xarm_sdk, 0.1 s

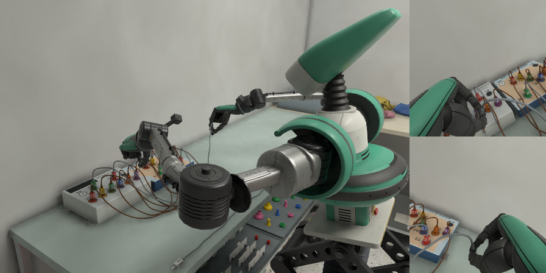R 578 -173 973, 30 32 -90, 95 -6 30, 2, tips 16 35 124, 16 58 125, 6 45 63, -10 43 56, -22 42 51. L 579 245 978, 21 -32 -92, -96 10 -25, 2, tips 15 -34 124, 16 -58 126, 6 -44 67, -10 -42 59, -21 -41 53. Base. Camera -149 944 1419, 54 -77 -34, -82 -57 2
right.set_servo_cartesian([578.3, -172.7, 973.2, 161.8, -18.7, 92.2])
right.set_gripper_position(15)
right.move_thumb(15.5, 34.8, 123.8)
right.move_index(15.8, 58.0, 125.2)
right.move_middle(6.4, 44.9, 62.7)
right.move_ring(-10.2, 42.8, 56.1)
right.move_little(-22.1, 42.2, 50.5)
left.set_servo_cartesian([579.1, 244.9, 977.7, -164.7, -16.9, -100.2])
left.set_gripper_position(18)
left.move_thumb(15.1, -34.1, 124.5)
left.move_index(16.0, -58.0, 125.6)
left.move_middle(6.5, -44.2, 66.6)
left.move_ring(-9.6, -42.0, 58.8)
left.move_little(-21.5, -40.6, 53.3)
base.move(0.0, 0.0, 0.0)

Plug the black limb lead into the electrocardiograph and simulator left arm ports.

right.set_servo_cartesian([609.9, -120.0, 971.5, 150.1, -30.4, 97.8])
right.set_gripper_position(1)
right.move_thumb(17.0, 44.9, 120.7)
right.move_index(17.2, 47.9, 121.6)
right.move_middle(6.3, 45.0, 62.8)
right.move_ring(-10.6, 42.3, 55.7)
right.move_little(-21.7, 42.2, 50.4)
left.set_servo_cartesian([609.7, 226.6, 976.4, -153.7, -26.4, -108.6])
left.set_gripper_position(0)
left.move_thumb(16.0, -43.0, 121.5)
left.move_index(17.5, -48.5, 122.6)
left.move_middle(6.5, -44.2, 64.5)
left.move_ring(-10.6, -42.5, 57.3)
left.move_little(-21.5, -41.6, 51.8)
base.move(0.1, 0.1, 0.0)
